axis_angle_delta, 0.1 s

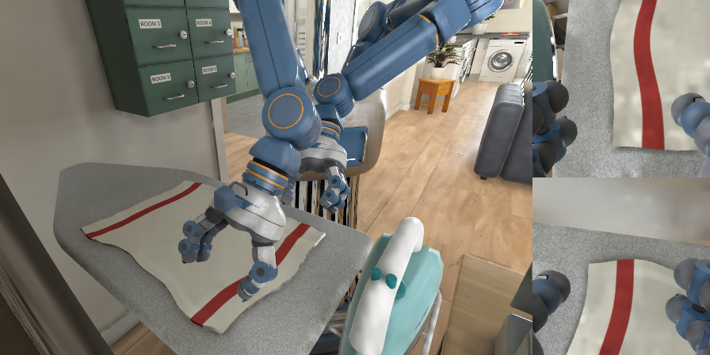R 655 -345 970, 35 -52 -78, -69 -71 17, 68, tips 0 -46 116, 15 44 117, -15 44 117. L 508 -183 971, 61 -40 -68, -68 -71 -19, 67, tips 0 46 116, 15 -44 117, -15 -44 117. Camera 958 -319 1254, -88 11 -46, 15 99 -4

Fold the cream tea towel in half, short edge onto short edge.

right position: 0.1 -0.2 -1.2; rotation: -0.23 -0.92 0.32 0.1; gripper: 5.1; thumb: 0.0 0.8 0.0; index: 0.0 -0.7 0.0; middle: 0.0 -0.7 0.0
left position: 0.2 0.0 -1.2; rotation: 0.79 0.61 0.00 0.4; gripper: 5.0; thumb: 0.0 -0.7 0.0; index: 0.0 0.7 0.0; middle: 0.0 0.7 0.0
